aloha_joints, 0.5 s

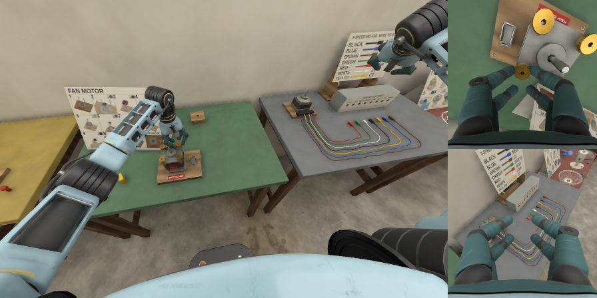R joints 102 82 -81 96 -136 86 -29, 522 -609 1239, 47 -67 -57, -82 -58 0, 28, tips 18 -22 131, 19 22 131, -19 22 131, -19 -23 131. L joints 62 11 -51 59 -131 100 144, 584 117 939, 0 0 -100, -35 94 0, 21, tips 19 18 131, 19 -19 131, -19 -15 130, -19 14 130. Torso joints 752. Base. Camera 127 -15 1445, 60 -10 -79, -17 -99 0
[1.076, 0.196, -0.882, 1.022, -2.293, 1.742, 2.515, 0.19, 0.019, 0.018, 0.131, 0.019, -0.019, 0.131, -0.019, -0.015, 0.130, -0.019, 0.014, 0.130, 1.773, 1.433, -1.405, 1.671, -2.382, 1.499, -0.499, 0.25, 0.018, -0.022, 0.131, 0.019, 0.022, 0.131, -0.019, 0.022, 0.131, -0.019, -0.023, 0.131, 0.752, 0.000, 0.000, 0.000]

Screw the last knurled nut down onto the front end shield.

[1.083, 0.197, -0.892, 1.025, -2.283, 1.744, 2.458, 0.05, 0.019, 0.014, 0.130, 0.019, -0.013, 0.129, -0.019, -0.013, 0.129, -0.019, 0.012, 0.129, 1.773, 1.433, -1.405, 1.671, -2.382, 1.500, -0.499, 0.25, 0.018, -0.022, 0.131, 0.019, 0.022, 0.131, -0.019, 0.023, 0.131, -0.019, -0.022, 0.131, 0.752, 0.000, 0.000, 0.000]
